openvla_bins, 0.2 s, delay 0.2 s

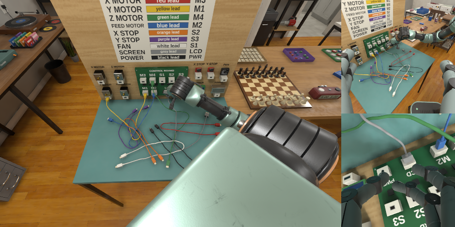R 17 -101 777, -10 -4 99, -94 -31 -11, 18, tips 0 -22 145, 12 29 147, -12 -2 139. L -352 30 220, 70 -33 63, 68 57 -46, 126, tips 0 75 145, 12 -74 147, -12 -74 147. Base. Camera 687, 0 -62 -78

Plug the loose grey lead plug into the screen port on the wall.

162 150 133 128 141 136 37 128 128 128 128 128 128 128 128 128 128 128 128 128 128 128 255 128 128 128 128 128 128 128 128 128 128 128 128
